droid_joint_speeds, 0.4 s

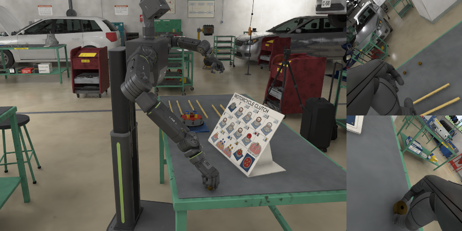R joints 41 79 -87 84 25 -21 83, 427 -537 859, 0 0 -100, 92 -39 0, 12, tips 13 22 104, 13 56 106, 5 36 63, -9 34 55, -18 33 50. L joints 60 102 -63 132 60 -65 65, 402 419 1139, 0 0 -100, -91 -42 0, 16, tips 14 -19 91, 14 -59 91, 5 -37 62, -8 -33 56, -18 -33 50. Torso joints 853. Base. Camera 474 -1608 1504, -17 94 -31, 98 18 0

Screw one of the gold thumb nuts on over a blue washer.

[0.19, 0.33, 0.00, 0.50, 0.34, -0.10, -0.52, 1.00, 0.002, 0.035, -0.012, 0.004, -0.036, -0.015, 0.000, 0.000, -0.008, 0.000, 0.000, -0.007, 0.001, 0.000, -0.004, 0.00, 0.00, 0.00, 0.00, 0.00, 0.00, 0.00, 0.80, 0.000, 0.000, 0.000, 0.000, 0.000, 0.000, 0.000, 0.000, 0.000, 0.000, 0.000, 0.000, 0.000, 0.000, 0.000, 0.000, 0.000, 0.000, 0.000]
